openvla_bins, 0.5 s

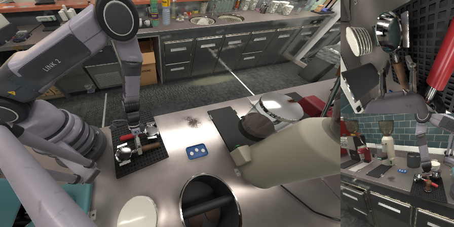R -142 157 510, 9 96 25, -45 -18 88, 40. Camera 557, 0 -59 -81

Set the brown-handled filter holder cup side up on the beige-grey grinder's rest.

128 131 129 128 128 128 1
